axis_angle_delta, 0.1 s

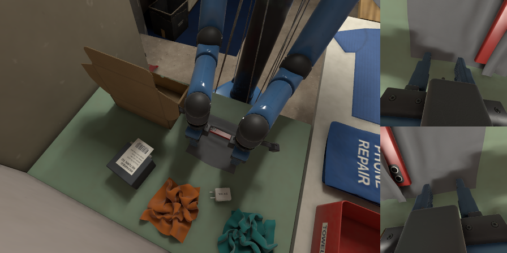R 609 -50 30, 0 0 -100, 100 4 0, 44. L 610 114 31, 0 0 -100, -100 -5 0, 44. Base. Camera 889 78 702, -41 -23 -88, -45 89 -2

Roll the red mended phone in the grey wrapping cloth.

right position: 2.0 -0.4 0.1; rotation: 0.01 -0.98 0.20 0.1
left position: 2.2 -0.1 0.1; rotation: -0.01 -0.99 -0.14 0.1
base: 0.0 0.0 0.0
